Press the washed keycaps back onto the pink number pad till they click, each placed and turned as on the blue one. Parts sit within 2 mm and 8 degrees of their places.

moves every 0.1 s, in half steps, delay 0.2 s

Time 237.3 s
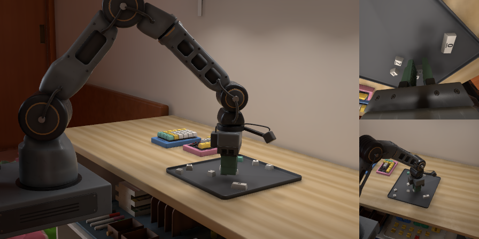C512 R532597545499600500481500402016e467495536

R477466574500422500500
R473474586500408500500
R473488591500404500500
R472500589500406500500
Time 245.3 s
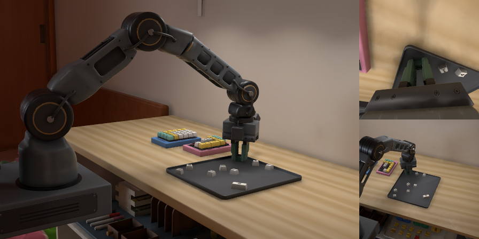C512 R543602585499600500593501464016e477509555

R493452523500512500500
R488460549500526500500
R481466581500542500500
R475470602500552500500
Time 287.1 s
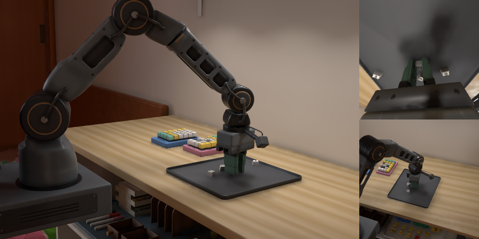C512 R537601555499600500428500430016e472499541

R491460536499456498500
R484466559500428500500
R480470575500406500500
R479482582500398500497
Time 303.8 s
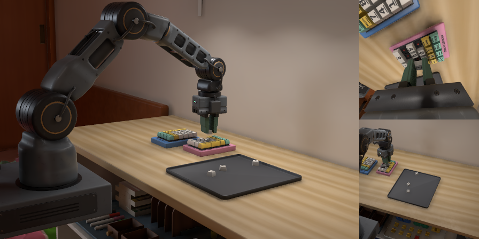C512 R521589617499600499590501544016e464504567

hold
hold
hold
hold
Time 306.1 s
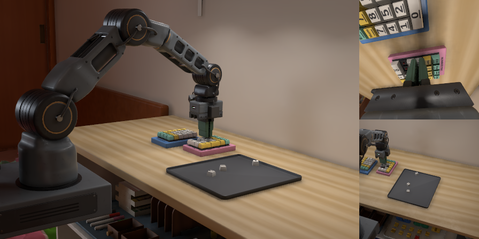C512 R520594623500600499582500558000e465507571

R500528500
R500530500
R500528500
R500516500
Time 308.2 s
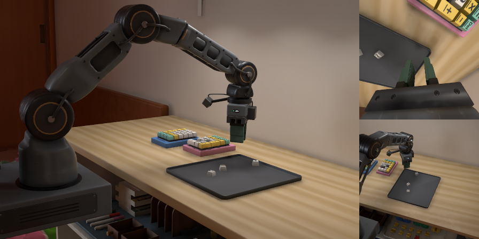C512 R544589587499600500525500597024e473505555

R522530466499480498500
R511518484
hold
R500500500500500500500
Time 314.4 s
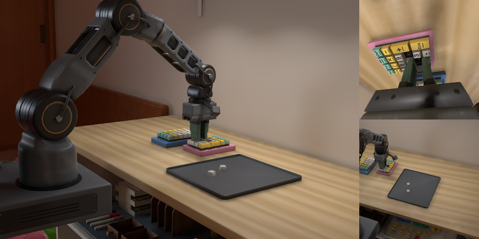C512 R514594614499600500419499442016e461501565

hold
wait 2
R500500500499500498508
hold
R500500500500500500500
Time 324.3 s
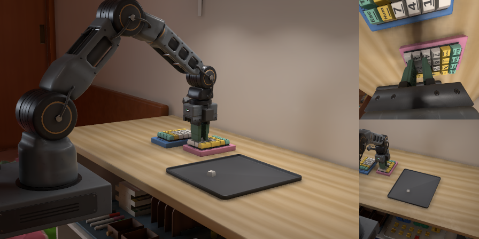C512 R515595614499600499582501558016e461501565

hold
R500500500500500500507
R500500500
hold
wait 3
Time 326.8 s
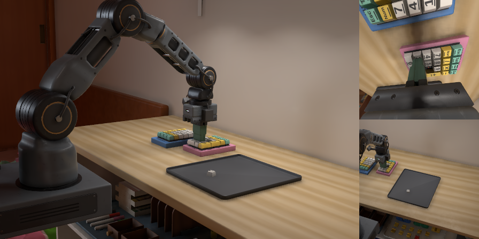C512 R515595613499600499582501558000e461501565

R503498501500500500524
R502478499
R500460496500502500500
R502464473502514499500
R506484445500532500500
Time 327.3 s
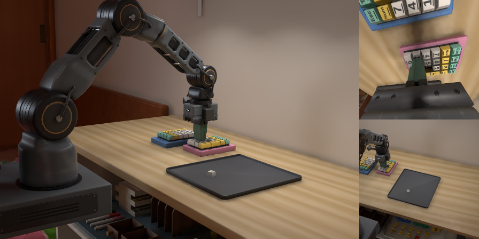C512 R515593614499600499582501558000e461500565

R509494410500552500500
R512498388500564500500
R515500377500570500500
R515500374500572500500
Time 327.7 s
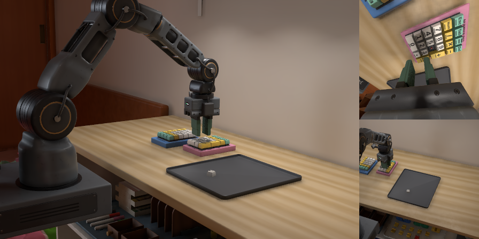C512 R516588602500600500593500537024e458495558

R514502372498574501500
R513506373498572501500
R514520387500566500500
R511532405500556500500
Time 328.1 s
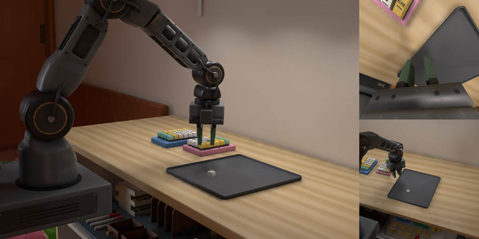C512 R519588575499600500599501484024e456490546

R509534429498540501500
R506530452497526499500
R503518477497512499500
hold
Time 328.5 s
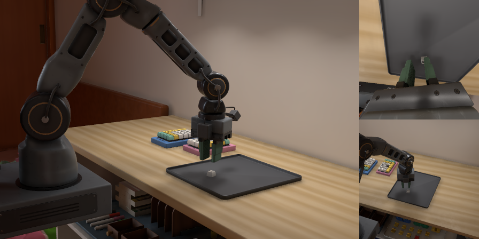C512 R521594554499600501583501445024e458490538

R501500502500500500500
hold
R500502500
R500512500
R500524500
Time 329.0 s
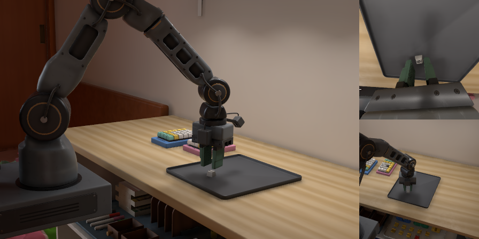C512 R521596551499600500580500440024e459490538

R501526502
R501522502
R500510500
hold
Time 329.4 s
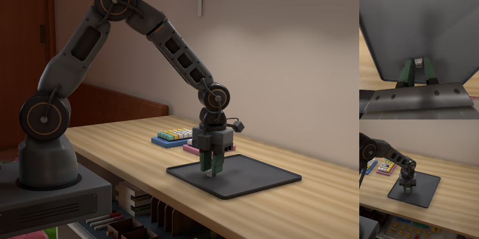C512 R521600551499600500580501440024e461492538

hold
hold
R500500500500500500497
hold
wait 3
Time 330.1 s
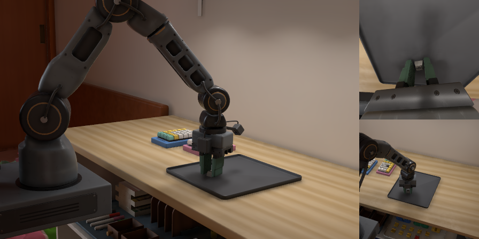C512 R521602551499600500580500440024e462492538

R500500500500500500497
hold
R500500500500500500497
hold
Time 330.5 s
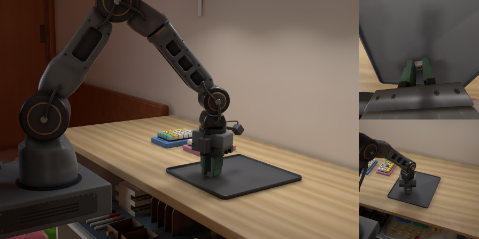C512 R521602551499600500580500440018e462492538

R500500500500500500497
R500496500
R500478500
R500458504500504500500
R499452522500520500500
R499458545500538500500
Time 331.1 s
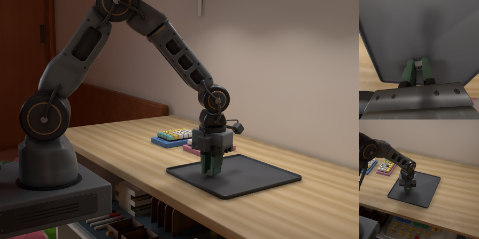C512 R521600551499600500580501440016e461491538

R501466572500562500500
R502470592500580500500
R500484600500588500500
R499496603502590499500
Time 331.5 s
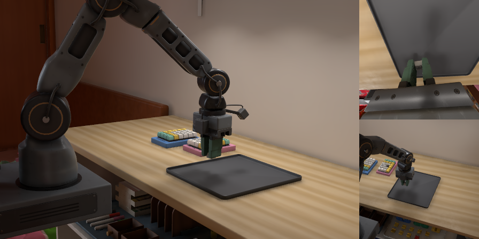C512 R521590560500600500560500420016e457489541

R501500602503592501500
R500500600501590502500
R500500600500590500500
R500502600502588499500
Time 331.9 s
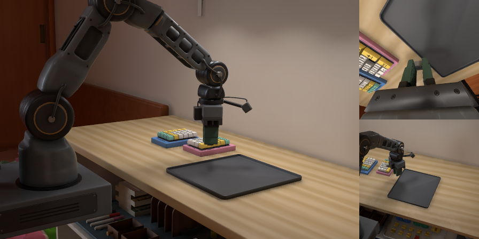C512 R521588582500600500498500400016e458492549

R500504589502582499500
R500508577500572500500
R499516557501552502500
R501524537503532501500
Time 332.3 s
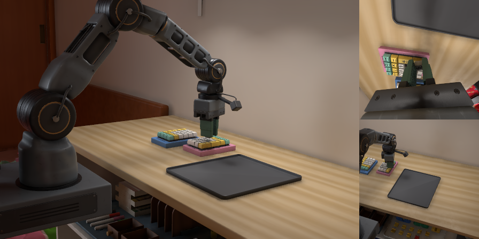C512 R522589604500600499438499422016e462498560

R501518518502516499500
hold
hold
hold
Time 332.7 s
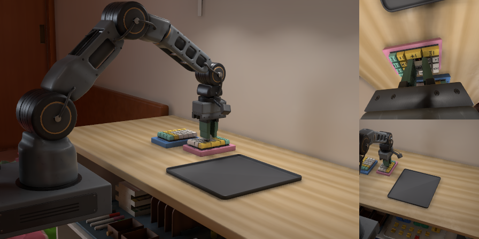C512 R522593613500600499419499442016e464503565

hold
hold
R500506500
R500514500
R499514498
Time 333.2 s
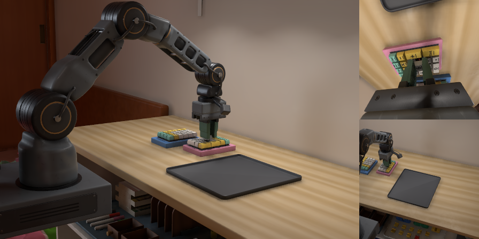C512 R522593613500600500419500442016e464503565

R499508498
R500504500
hold
hold
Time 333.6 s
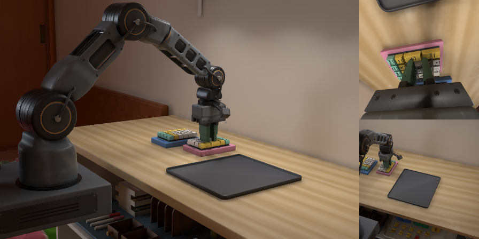C512 R522595612500600499419499442016e465504565

R500500500500500500507
hold
hold
hold
hold
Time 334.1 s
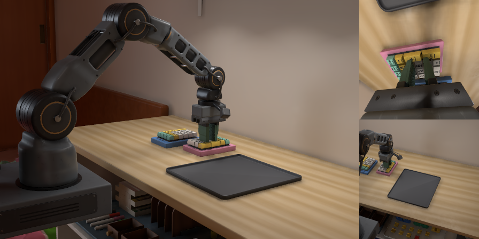C512 R522595612500600499419499442023e465504565

hold
R500496500500500500476
R500492500
hold
R500502500
R500512500
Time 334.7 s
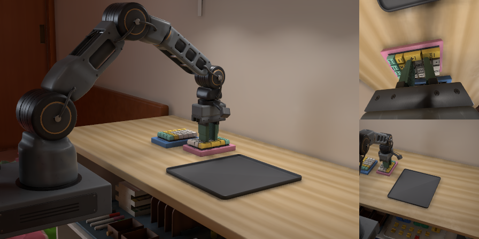C512 R522594612500600499419499442023e464503565

R500520500
R500524500
R501528502
R501530502
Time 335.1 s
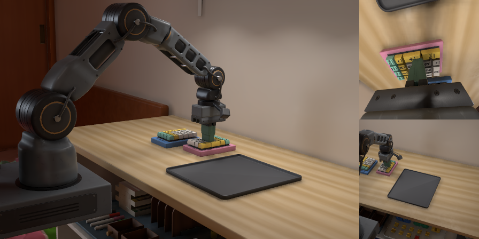C512 R521595612500600500419500442000e465504565

R501528502
R501516502
R501504502
R501502502
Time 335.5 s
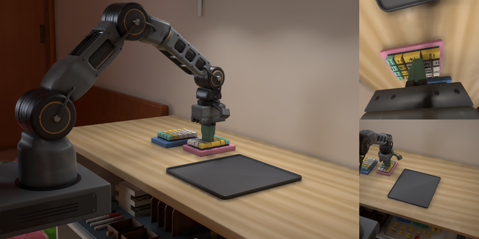C512 R521595612500600500419500442000e465504566

hold
hold
R501478502500500500524
R501458497500498500500
R494464483502482499500
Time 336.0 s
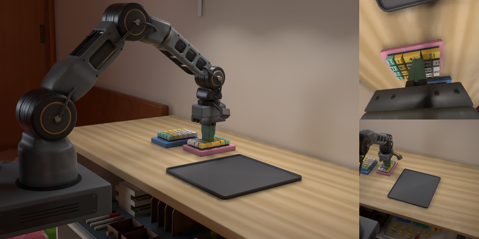C512 R521595612499600499419499442000e465504565

R487482463500462500500
R481494441500436500500
R476498426500418500500
R473500416500412500500
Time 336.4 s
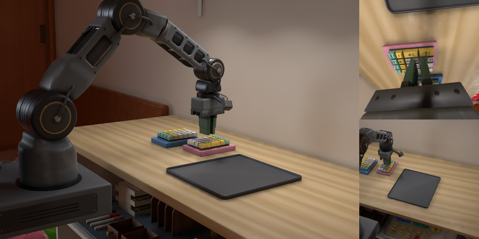C512 R520589609500600500428499431015e462499562

R473500416500410500500
R473500416500408500500
R474504418499410498500
R476516426497418499500
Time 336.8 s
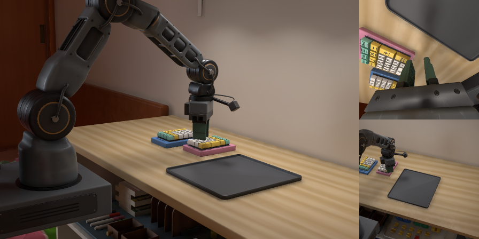C512 R514588591500600500484500401024e455491552

R479530438498430501500
R485534455498450501500
R490530468498466501500
R495516484498482501500
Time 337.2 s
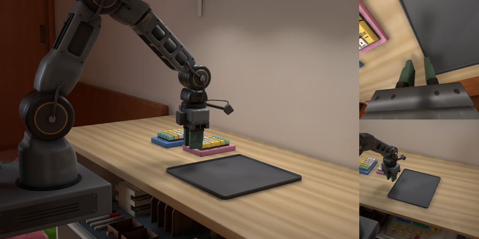C512 R508593574500600500548501412024e451487545

hold
R500500500
hold
R500504500
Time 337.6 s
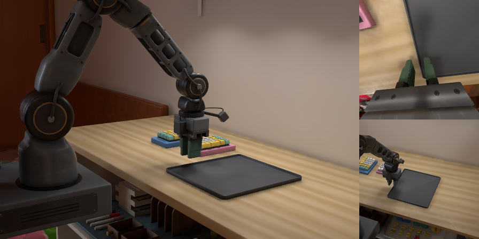C512 R507595571499600500558500418024e452488544

R500518500
R500534500
R500534500
R500524500
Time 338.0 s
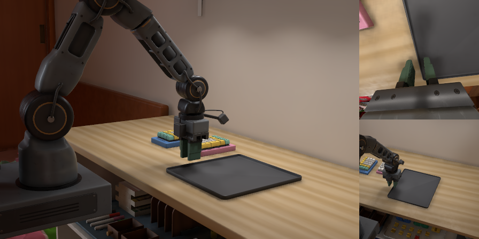C512 R507598571499600499557500418024e453488545

R500510500
hold
hold
hold
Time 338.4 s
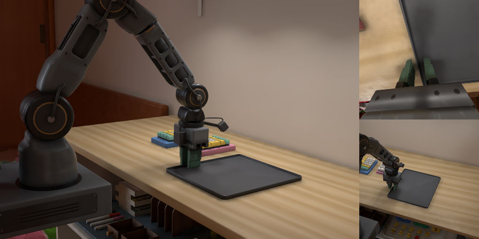C512 R507603571499600499557500418024e456490546

R500500500502500499476
hold
R500500500500500500500
hold
hold
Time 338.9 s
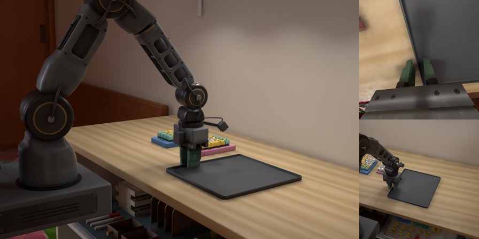C512 R507603571500600500557500418018e456490546

hold
R502498499
R502496499
R505494497
R510496494
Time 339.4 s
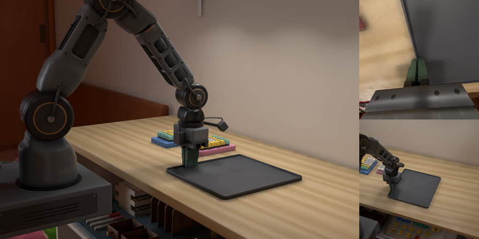C512 R507603571499600500558500418002e456490546

R519498489
R527500484
R534498479
R540498474
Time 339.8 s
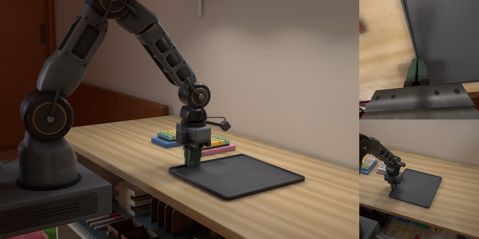C512 R510602570499600500557501418002e457490546

R545498470499500498500
R547498469
R547500469
R548500471
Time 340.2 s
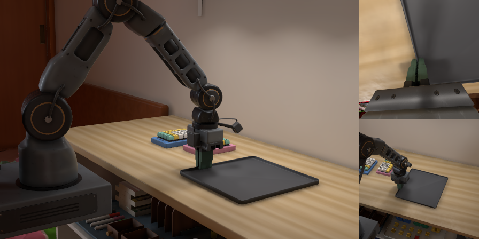C512 R518602564499600500557501418003e461492544

R546500472499500498500
R545498470
R547498469
R548498471
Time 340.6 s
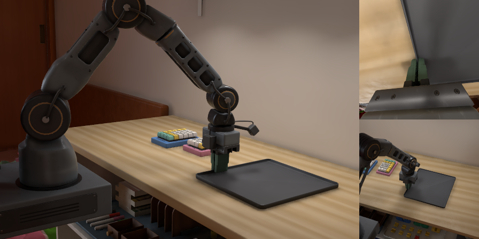C512 R528602558499600500557501418003e467496542

R546498472
R545500470
R545500470
R546498472
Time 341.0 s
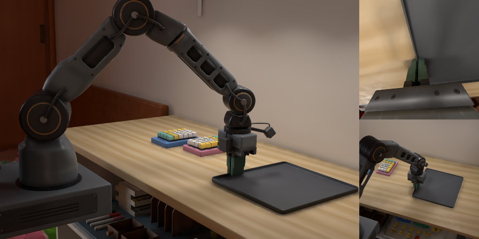C512 R538602551499600500557500418003e473500539

R546498472
R545500470
R547500469
R548498471
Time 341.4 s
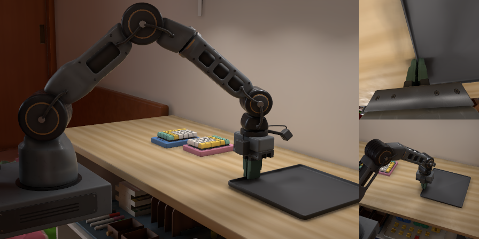C512 R549602544499600500557501418003e480507535

R548498471
R545500470
R542500473
R539500476
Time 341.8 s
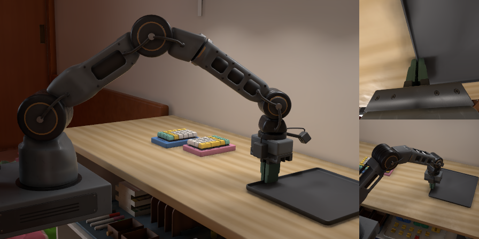C512 R558602539499600500557501418003e484512533

R529498482
R520498486
R514500492
hold
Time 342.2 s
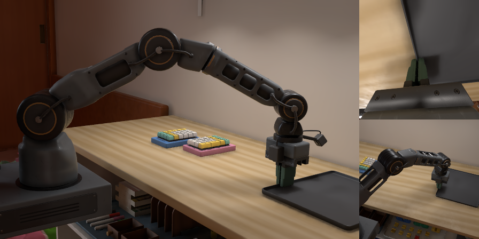C512 R567602533499600500557500418003e489519531

hold
R500500500
hold
hold
hold
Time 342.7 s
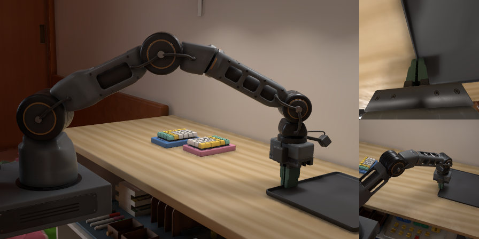C512 R568602532500600500557500418002e490521530

R500500500500498500521
hold
hold
hold
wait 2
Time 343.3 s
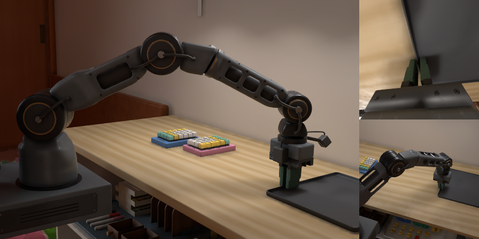C512 R568603532500600500558500418014e490521530

R500486500
R498460501
R498456501
R500476500
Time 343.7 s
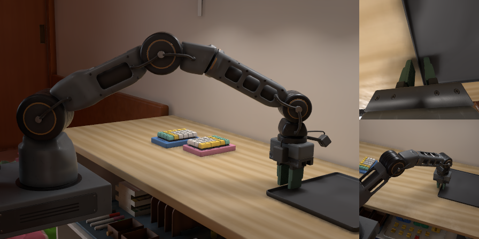C512 R568602532500600500558500419023e490521530

hold
hold
hold
R500478500
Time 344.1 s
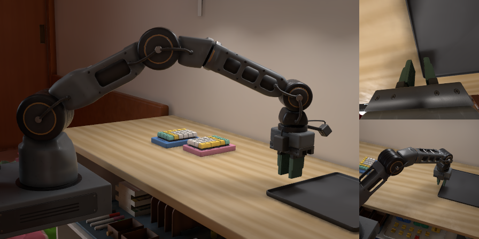C512 R568596532500600500558500419023e488518530

R496452500
R474430499
R448424499
R422426498
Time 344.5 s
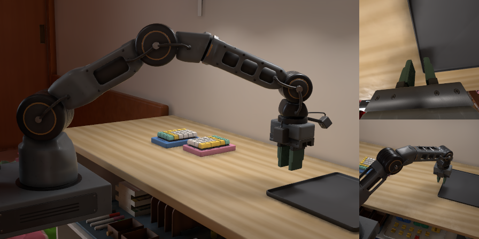C512 R567589532500600500558500418023e487516530

R401436499
R384448497
R380458498501500502500
R386472496
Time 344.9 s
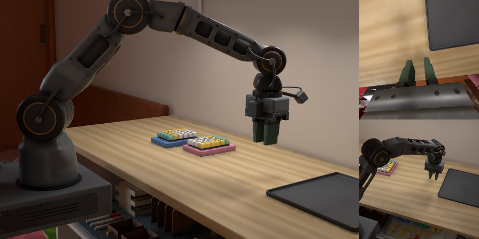C512 R546573532500600500558500419023e466494530

R403486498
R443494499
R479498501
hold
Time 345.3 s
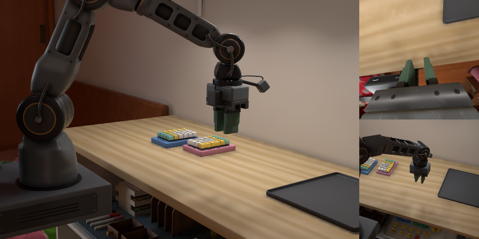C512 R527568532500600500558500418023e450485530

hold
hold
hold
hold
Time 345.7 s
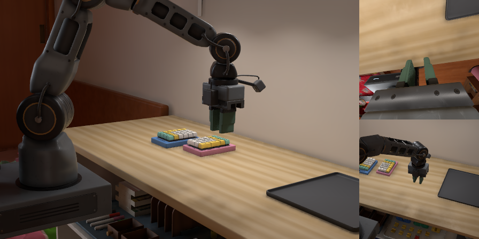C512 R526568532500600500558500418023e448485530

hold
hold
hold
hold
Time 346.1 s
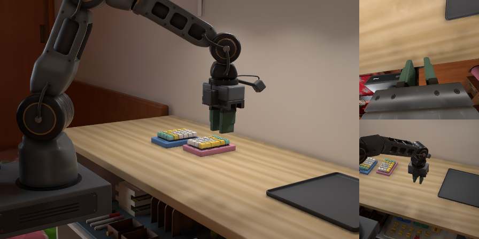C512 R526568532499600500558500419023e448485530

hold
